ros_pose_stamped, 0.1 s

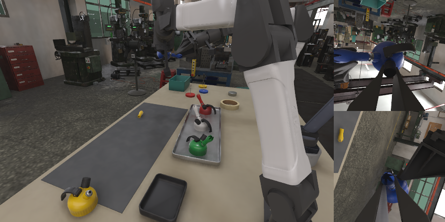R 472 -91 274, 79 51 -35, 5 51 86, 16. L 525 -60 289, 46 -85 -23, 88 47 4, 18. Camera 178 583 363, 41 -81 -43, -89 -46 1
right_pose: {position: {x: 0.4723, y: -0.0912, z: 0.2738}, orientation: {x: 0.234, y: 0.787, z: 0.436, w: 0.370}}
right_gripper: {position: 0.0155}
left_pose: {position: {x: 0.5250, y: -0.0604, z: 0.2889}, orientation: {x: 0.417, y: 0.666, z: -0.304, w: 0.539}}
left_gripper: {position: 0.0177}

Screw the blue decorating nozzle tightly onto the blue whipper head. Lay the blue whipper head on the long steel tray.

right_pose: {position: {x: 0.4727, y: -0.0917, z: 0.2726}, orientation: {x: 0.256, y: 0.728, z: 0.528, w: 0.354}}
right_gripper: {position: 0.0055}
left_pose: {position: {x: 0.5254, y: -0.0602, z: 0.2889}, orientation: {x: 0.417, y: 0.666, z: -0.304, w: 0.539}}
left_gripper: {position: 0.0077}
